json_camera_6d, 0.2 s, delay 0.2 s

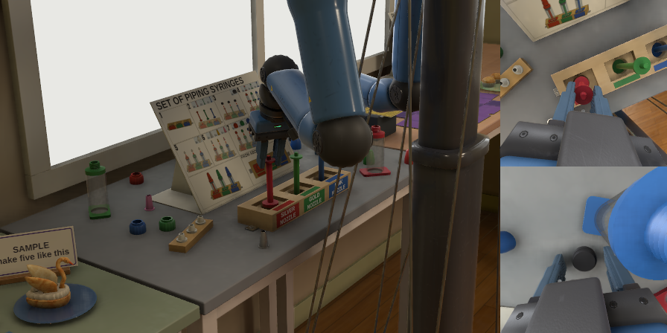R 224 -46 2182, 9 88 47, 93 9 -35, 61. L 42 -15 1732, -8 79 61, 94 -13 30, 27. Base. Camera 1554, -3 -94 -33
{"right": {"position": [0.224, -0.046, 2.182], "rotation": [0.345, -0.472, 0.811, 0.934, 0.087, -0.347], "gripper": 0.061}, "left": {"position": [0.042, -0.015, 1.732], "rotation": [-0.317, -0.603, 0.732, 0.945, -0.135, 0.299], "gripper": 0.027}, "base": [0.000, 0.000, 0.000]}

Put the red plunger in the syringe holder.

{"right": {"position": [0.224, -0.044, 2.183], "rotation": [0.346, -0.472, 0.811, 0.934, 0.087, -0.347], "gripper": 0.061}, "left": {"position": [0.042, 0.001, 1.738], "rotation": [-0.317, -0.604, 0.731, 0.945, -0.134, 0.299], "gripper": 0.000}, "base": [0.000, 0.000, 0.000]}
